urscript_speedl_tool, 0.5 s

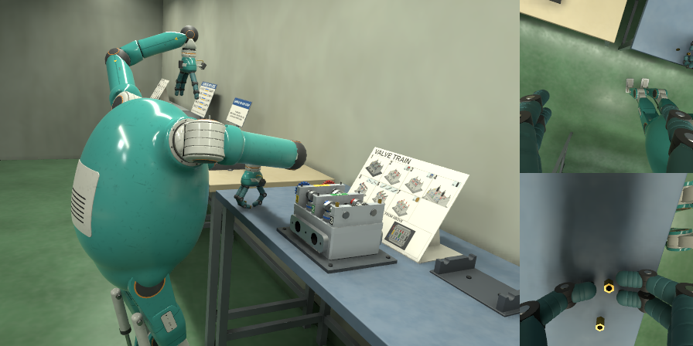R 3 536 1600, 1 100 -1, -82 0 -57, 20, tips 0 -19 129, 12 18 130, -12 18 130. L -288 145 1840, 0 100 0, 61 0 -79, 126, tips 0 75 145, 12 -74 147, -12 -74 147. Base. Camera 1400, 2 24 97, 100 -7 0

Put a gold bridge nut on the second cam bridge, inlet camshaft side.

speedl(in_tool([-0.001, 0.000, 0.008, 0.00, 0.00, 0.00]), a=5) # right
rq_move(216) # right
set_thumb([0.000, 0.000, 0.000]) # right
set_index([0.000, 0.000, 0.000]) # right
set_middle([0.000, 0.000, 0.000]) # right
speedl(in_tool([0.000, 0.000, 0.000, 0.00, 0.00, 0.00]), a=5) # left
rq_move(0) # left
set_thumb([0.000, 0.000, 0.000]) # left
set_index([0.000, 0.000, 0.000]) # left
set_middle([0.000, 0.000, 0.000]) # left
set_base([0.000, 0.000, 0.000])
